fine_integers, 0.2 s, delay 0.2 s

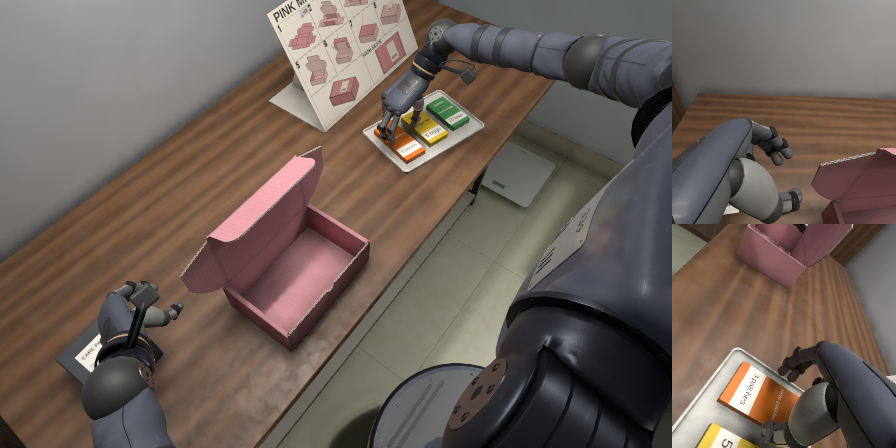R 540 -372 830, -1 1 -100, 26 96 0, 56, tips 15 12 125, 24 84 126, 6 84 125, -10 40 65, -22 39 59. L 554 279 970, 14 -65 -75, -98 -21 0, 35, tips 15 -22 124, 24 -72 125, 6 -72 125, -10 -40 66, -22 -39 60. Base. Camera 136 355 1648, 36 -43 -83, -78 -63 -2
53998,-37240,83008,-4179,-30995,-77,5640,1532,1229,12483,2351,8374,12559,610,8366,12532,-1029,4028,6501,-2173,3939,5877,55449,27944,97016,20019,-16240,7658,3469,1463,-2220,12397,2359,-7187,12529,640,-7190,12515,-978,-4020,6570,-2162,-3885,5991,0,0,0

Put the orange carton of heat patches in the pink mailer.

53931,-37250,79806,-4308,-31006,-62,6303,1539,763,12485,2342,8556,12559,609,8574,12525,-993,4044,6544,-2152,3958,5874,55439,27943,97015,20015,-16239,7659,3508,1471,-2175,12388,2406,-7214,12532,581,-7253,12477,-983,-4032,6522,-2142,-3877,5988,-1,0,2
